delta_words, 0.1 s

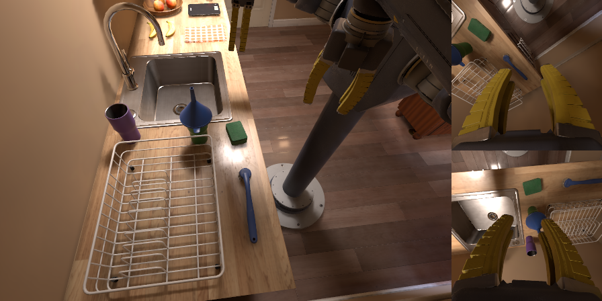R 35 333 600, -8 99 -10, -6 -11 -99, 51. L 223 323 351, 1 100 0, 90 0 -43, 53. Camera 1596, 1 83 56, 100 -1 0

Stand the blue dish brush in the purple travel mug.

R left 17 down 5 near 9 tipnear 4 cw 16 tipleft 2 close 1 L left 26 down 28 near 13 ccw 25 close 3
